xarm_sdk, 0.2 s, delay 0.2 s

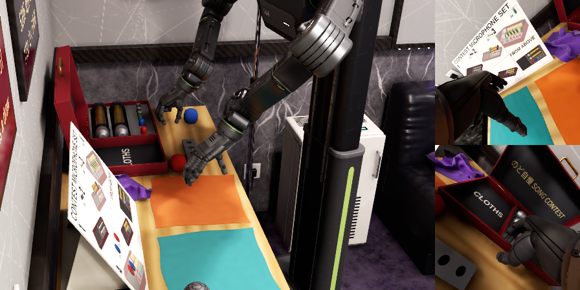R 340 -272 84, 0 0 -100, 98 -18 0, 28, tips 13 19 104, 20 59 105, 6 60 105, -8 33 56, -18 33 50. L 416 226 177, 0 0 -100, -100 0 0, 81, tips 13 10 103, 18 -89 104, 3 -90 105, -11 -90 102, -24 -88 86. Base. Camera 882 1353 911, -35 -81 -47, -92 39 3
right.set_servo_cartesian([340.0, -271.9, 83.8, 179.8, 0.0, 79.4])
right.set_gripper_position(294)
right.move_thumb(12.6, 19.0, 104.3)
right.move_index(20.1, 59.4, 105.2)
right.move_middle(5.6, 59.7, 104.7)
right.move_ring(-7.9, 33.4, 55.8)
right.move_little(-17.6, 32.9, 49.7)
left.set_servo_cartesian([415.5, 225.8, 176.9, 179.9, 0.0, -90.0])
left.set_gripper_position(850)
left.move_thumb(12.7, 10.4, 103.3)
left.move_index(17.7, -89.1, 104.2)
left.move_middle(3.3, -89.6, 105.2)
left.move_ring(-10.5, -90.1, 102.1)
left.move_little(-23.7, -87.9, 85.7)
base.move(0.0, 0.0, 0.0)

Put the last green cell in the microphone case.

right.set_servo_cartesian([317.9, -165.2, 85.2, 179.9, -0.2, 79.4])
right.set_gripper_position(295)
right.move_thumb(12.0, 18.7, 104.3)
right.move_index(20.0, 59.5, 105.2)
right.move_middle(5.7, 59.7, 104.7)
right.move_ring(-8.0, 33.8, 55.4)
right.move_little(-17.5, 33.0, 49.7)
left.set_servo_cartesian([415.5, 226.1, 177.0, 179.8, 0.0, -90.0])
